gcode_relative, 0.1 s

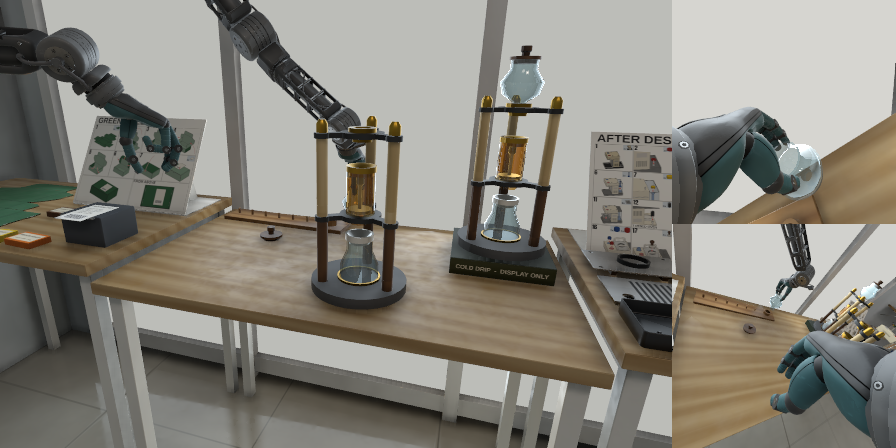R 324 -71 997, 0 0 -100, 42 91 0, 33, tips 15 23 124, 23 71 126, 6 71 126, -10 40 66. L 448 515 854, -1 2 -100, 26 -96 -2, 48, tips 16 -15 124, 24 -78 125, 6 -79 125, -10 -40 62. Base. Camera 1059 -551 1146, -51 80 -32, 84 54 1

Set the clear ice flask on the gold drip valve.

T2 G91 G1 X0.4 Y-0.9 Z8.1 A0.0 B0.0 C0.0 S33.2
T2 M100 (ring) 0.0 0.0 -1.5
